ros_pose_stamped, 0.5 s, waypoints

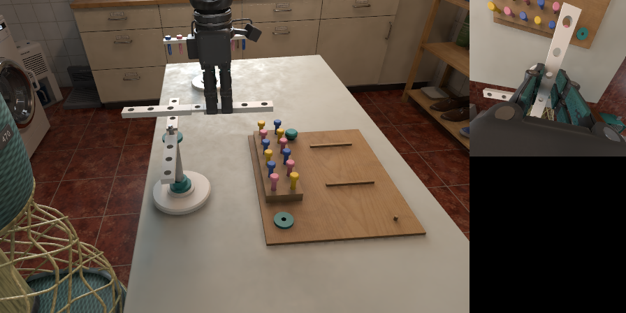R 644 -13 255, 1 0 -100, -8 -100 0, 24. Base. Camera 624 -602 573, 6 78 -62, 99 -10 -2
pose: {position: {x: 0.6436, y: -0.0131, z: 0.2548}, orientation: {x: 0.999, y: -0.039, z: 0.007, w: 0.001}}
gripper: {position: 0.0236}
base: {forward: 0.0000, left: 0.0000, turn_left: 0.000}

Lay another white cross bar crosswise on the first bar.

pose: {position: {x: 0.5858, y: -0.0028, z: 0.2364}, orientation: {x: 1.000, y: -0.001, z: 0.001, w: -0.001}}
gripper: {position: 0.0000}
